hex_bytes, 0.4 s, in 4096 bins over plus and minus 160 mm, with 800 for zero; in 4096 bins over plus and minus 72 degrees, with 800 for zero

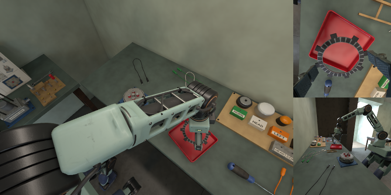R 171 579 177, 20 98 -3, 17 0 99, 127. Base. Camera 689, -7 84 53, 100 9 0

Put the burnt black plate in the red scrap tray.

865806AB68038058011EB800800800
